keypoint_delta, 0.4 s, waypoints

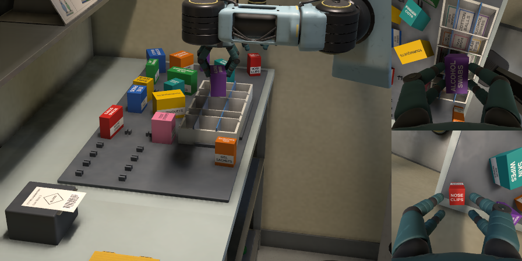R 198 697 2038, -1 100 0, -98 -1 -19, 44, tips 19 -30 131, 19 30 131, -19 31 131, -19 -31 131. L 63 644 1672, -1 99 15, 100 0 2, 39, tips 19 27 130, 19 -28 131, -19 -27 131, -19 28 131. Base. Camera 810, 0 45 89, 100 0 0

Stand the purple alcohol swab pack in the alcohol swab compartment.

R500500501505501500496500498t500499500i500500500m500501500r500499499 L574514621493499492525499512t500497499i500505499m500506498r500493498 B500500500
